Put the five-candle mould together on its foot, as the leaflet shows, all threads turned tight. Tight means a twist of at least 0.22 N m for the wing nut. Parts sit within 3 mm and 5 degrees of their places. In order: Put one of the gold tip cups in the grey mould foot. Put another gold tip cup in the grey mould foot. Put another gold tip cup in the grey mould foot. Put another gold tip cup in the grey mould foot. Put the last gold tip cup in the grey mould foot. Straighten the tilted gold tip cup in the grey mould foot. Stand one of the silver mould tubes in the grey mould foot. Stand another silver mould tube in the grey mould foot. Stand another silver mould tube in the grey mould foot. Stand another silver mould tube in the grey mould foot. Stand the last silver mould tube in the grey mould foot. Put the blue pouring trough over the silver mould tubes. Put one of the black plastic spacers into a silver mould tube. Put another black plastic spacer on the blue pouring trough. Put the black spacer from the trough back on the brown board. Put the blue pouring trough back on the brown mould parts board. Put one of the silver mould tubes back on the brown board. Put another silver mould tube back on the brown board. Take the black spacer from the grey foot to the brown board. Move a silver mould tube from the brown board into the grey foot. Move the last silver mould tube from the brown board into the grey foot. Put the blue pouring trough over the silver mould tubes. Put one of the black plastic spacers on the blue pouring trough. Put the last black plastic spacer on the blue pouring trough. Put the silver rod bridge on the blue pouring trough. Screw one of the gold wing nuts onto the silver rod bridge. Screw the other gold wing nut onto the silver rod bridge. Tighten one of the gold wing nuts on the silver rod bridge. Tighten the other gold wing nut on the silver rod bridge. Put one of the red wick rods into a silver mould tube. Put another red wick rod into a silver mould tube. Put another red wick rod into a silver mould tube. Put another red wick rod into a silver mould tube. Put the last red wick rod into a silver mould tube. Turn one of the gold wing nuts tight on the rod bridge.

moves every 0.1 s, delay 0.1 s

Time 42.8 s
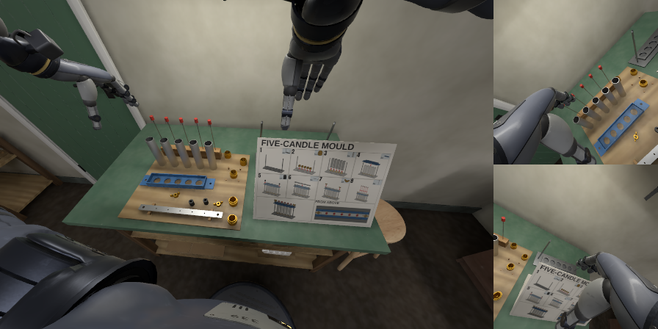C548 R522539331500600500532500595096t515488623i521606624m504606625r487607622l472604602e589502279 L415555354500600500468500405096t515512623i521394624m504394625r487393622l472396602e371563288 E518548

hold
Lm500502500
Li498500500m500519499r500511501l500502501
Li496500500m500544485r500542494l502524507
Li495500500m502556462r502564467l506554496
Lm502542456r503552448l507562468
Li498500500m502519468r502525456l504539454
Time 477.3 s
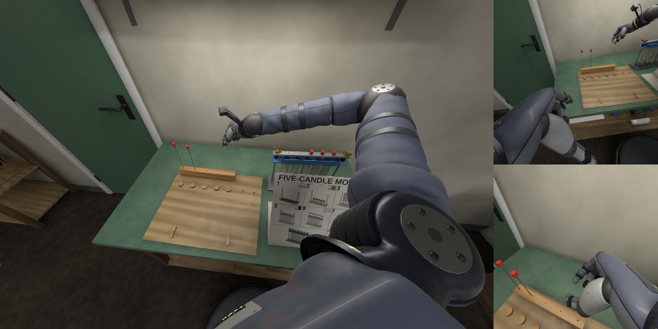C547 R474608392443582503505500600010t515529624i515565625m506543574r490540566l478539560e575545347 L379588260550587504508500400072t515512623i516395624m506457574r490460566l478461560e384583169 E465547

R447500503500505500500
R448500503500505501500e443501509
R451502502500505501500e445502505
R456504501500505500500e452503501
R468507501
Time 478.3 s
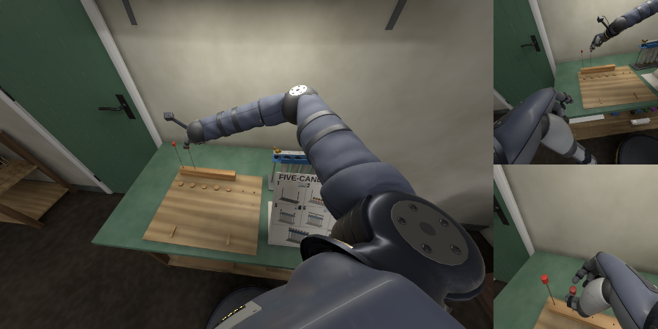C547 R436615395444582509517501599010t515529624i515565625m506543574r490540566l478539560e534550354 L379588260550587504508500400072t515512623i516395624m506457574r490460566l478461560e384583169 E465547

hold
R500500499500501500500
hold
hold
Rt500503500i501496500
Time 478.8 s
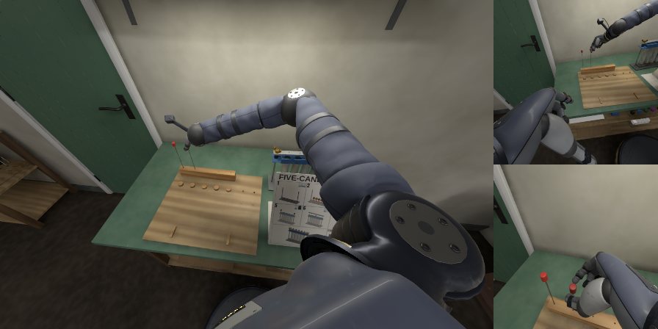C547 R436617395443582510518501598010t515529624i515565625m506543574r490540566l478539560e534551354 L379588260550587504508500400072t515512623i516395624m506457574r490460566l478461560e384583169 E465547

hold
Ri501495500
Rt500503500i500495500
Ri500496500
Rt500503501i500495500
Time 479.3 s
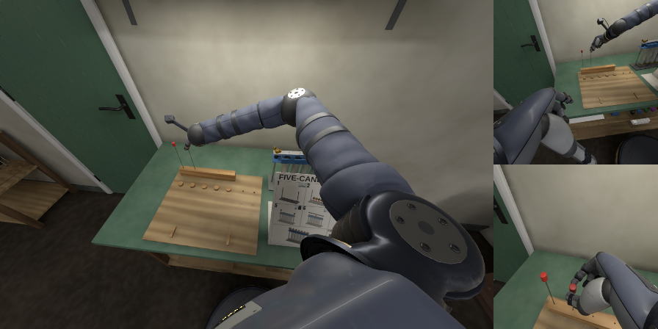C547 R436617395444582510518501598004t515532624i516559626m506543574r490540566l478539560e534551354 L379588260550587504508500400072t515512623i516395624m506457574r490460566l478461560e384583169 E465547

Rt500501500i500498499
Rt500505499i501494498m500500498r500500499l501500499
Rt501509497i502490496m500500497r500500497l501500497
hold
R500497500t501510497i502489497m500500497r500500497
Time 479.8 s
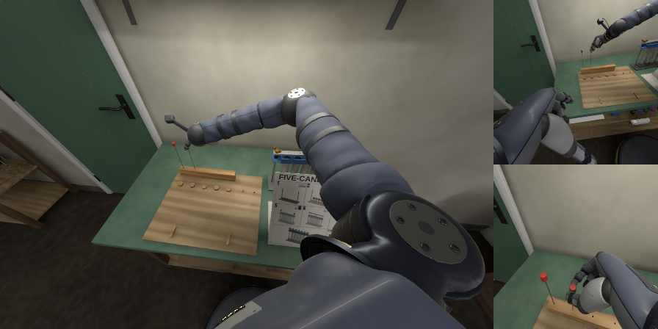C547 R436617395444582510518501598002t515533624i516558625m506544572r490540564l479539558e534551354 L379588260550587504508500400072t515512623i516395624m506457574r490460566l478461560e384583169 E465547

R500485500m500500497r500500497l501500498
R500471500m500500497l501500498e503482500
R501462500t501511497i501489496m500500497r500500497l500500498e505478500
R503459499500499500500m500500497r500500497l500500498e510476499
R512460498500498500500m500500497l500500498
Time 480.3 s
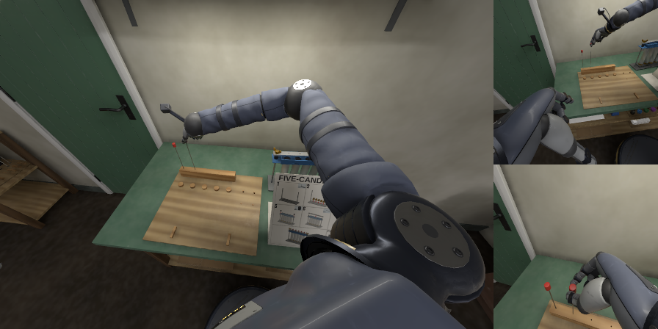C547 R436605395443582510518501598002t515533624i516557626m506544568r490540560l479539555e535546354 L379589260550587504508500400072t515512623i516395624m506457574r490460566l478461560e385584169 E465547

R523462497500497500500m500500497r500501497l500501498
R534464496500497500500
R542467494500497500500m500501497l500501498
R546469494499496499500e550486491
R547471494499496499500r499501499l500501499e551490488
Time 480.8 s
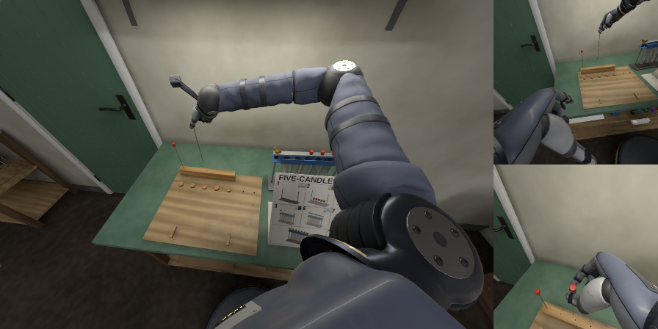C547 R452586392443582507513500599002t515533624i516557626m506544564r490541557l479541552e553536352 L379588260550587504508500400072t515512623i516395624m506457574r490460566l478461560e384583169 E465547

R547473495499496499500e551494485
R548475495500496500500e550498482
R549476496500496500500r500502499
R550476496499497499500
R550477497499497499500
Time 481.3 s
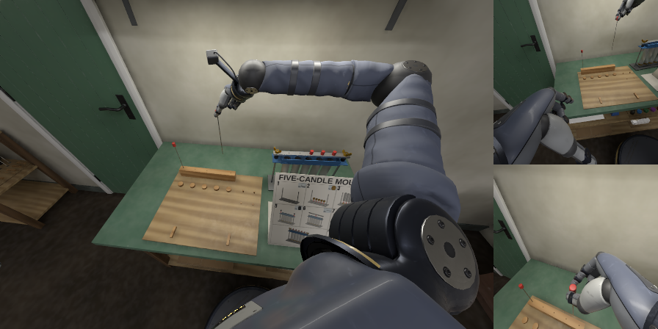C547 R478571389443582503506501600002t515533624i516557626m506545563r490542556l478542551e580534343 L379588260550587504508500400072t515512623i516395624m506457574r490460566l478461560e384583169 E465547

R550478497499496500500
R551479498499496500500
R552481498500496499500
R552483498500497499500
R552485498499497499500
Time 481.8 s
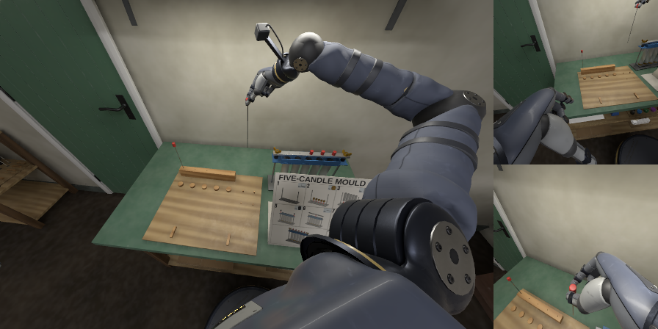C547 R505560387444583499500501600002t515533624i516557626m506545563r490543556l478542551e601542330 L379588260550587504508500400072t515512623i516395624m506457574r490460566l478461560e384583169 E465547

R553487498499496499500
R554489497500496500500
R554493497500497500500
R554496496499497499500e513522478
R553500496499496499500e510524480
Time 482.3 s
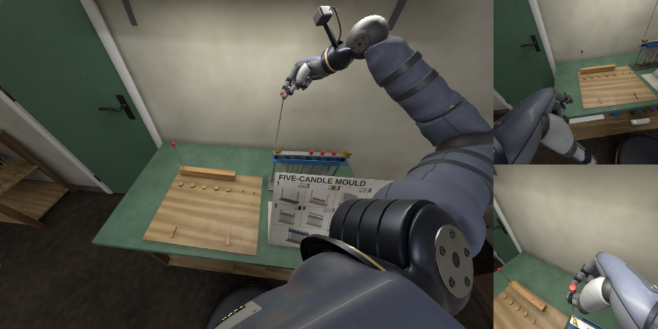C547 R534555385444583495494502600002t515533624i516557625m506545563r490543556l478542551e612554316 L379588260550587504508500400072t515512623i516395624m506457574r490460566l478461560e384583169 E465547

R550504496
R539508496500498499500
R527511497
R514514498
R506516499
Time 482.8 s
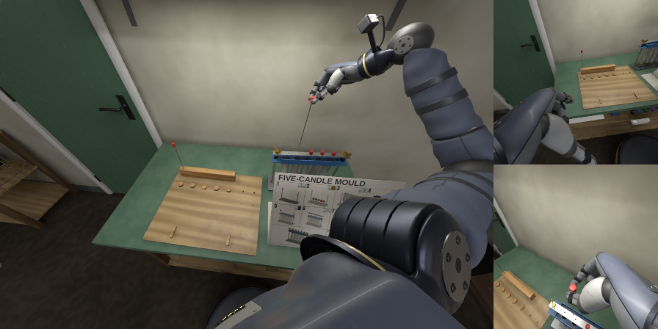C547 R554559383445583492490502599002t515533624i516557625m506545563r490543556l478542551e616565306 L379588260550587504508500400072t515512623i516395624m506457574r490460566l478461560e384583169 E465547

R501511500
R500504500
hold
R500500500
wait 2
R501501499t502512496
R503503498
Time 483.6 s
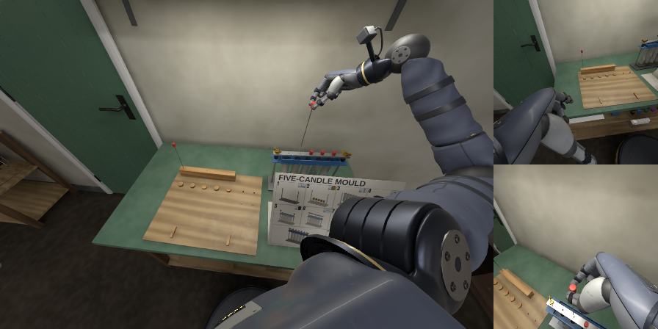C547 R555562383445583492490502599002t515533624i516557625m506545563r490543556l478542551e617567304 L379589260550587504508500400072t515512623i516395624m506457574r490460566l478461560e385583169 E465547

R503504499
R502503499
R501503500
R500504500
R500505500
